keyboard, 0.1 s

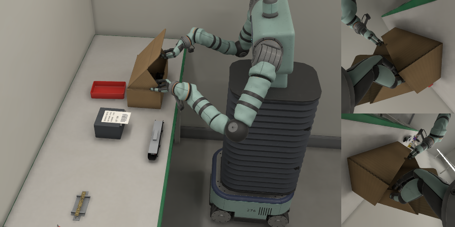R -40 1145 1830, -95 29 10, -11 -1 -99, 8, tips 12 25 104, 20 45 105, 4 46 103. L -81 1161 1573, -95 29 11, -11 0 -99, 0, tips 12 -32 103, 17 -41 105, 4 -42 103. Base. Camera 1270, 0 64 77, 100 0 0

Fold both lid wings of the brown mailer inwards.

R> d8 r3 z31 thumb 0 -6 0 index 0 6 0 middle 0 6 0
